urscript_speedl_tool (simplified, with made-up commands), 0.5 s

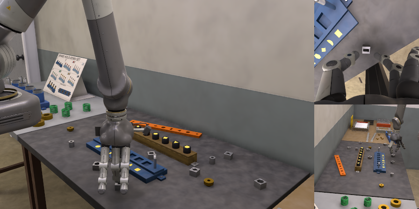R -122 467 837, 0 100 0, -1 0 -100, 42, tips 0 -34 176, 30 122 159, 0 31 178, -30 122 159. Camera 1382, 0 29 96, 100 0 0

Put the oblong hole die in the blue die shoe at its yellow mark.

speedl(in_tool([0.000, 0.001, 0.006, 0.00, -0.01, 0.01]), a=5)
rq_move(185)
set_thumb([0.000, 0.000, 0.000])
set_index([0.000, 0.000, 0.000])
set_middle([0.000, 0.000, 0.000])
set_ring([0.000, 0.000, 0.000])
